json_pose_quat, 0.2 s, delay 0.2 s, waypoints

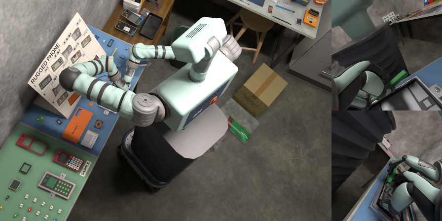R 298 85 823, -12 25 -96, -41 87 27, 0, tips 14 33 90, 16 42 91, 5 37 57. L 260 154 853, -19 26 -95, 87 49 -4, 7, tips 13 -29 104, 18 -48 105, 3 -50 104. Base. Camera -190 596 2297, 16 -37 -92, -66 -73 17
{"right": {"position": [0.298, 0.085, 0.823], "rotation": [0.033, 0.216, -0.966, -0.135], "gripper": 0.000, "thumb": [0.014, 0.033, 0.090], "index": [0.016, 0.042, 0.091], "middle": [0.005, 0.037, 0.057]}, "left": {"position": [0.260, 0.154, 0.853], "rotation": [0.151, -0.502, -0.849, -0.064], "gripper": 0.007, "thumb": [0.013, -0.029, 0.104], "index": [0.018, -0.048, 0.105], "middle": [0.003, -0.050, 0.104]}, "base": [0.000, 0.000, 0.000]}

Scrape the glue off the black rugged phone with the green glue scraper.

{"right": {"position": [0.290, 0.099, 0.819], "thumb": [0.018, 0.054, 0.074], "index": [0.021, 0.024, 0.074]}, "left": {"position": [0.252, 0.169, 0.853], "rotation": [0.150, -0.502, -0.849, -0.064], "gripper": 0.000, "thumb": [0.019, -0.055, 0.092], "index": [0.016, -0.029, 0.096], "middle": [0.003, -0.043, 0.101]}}
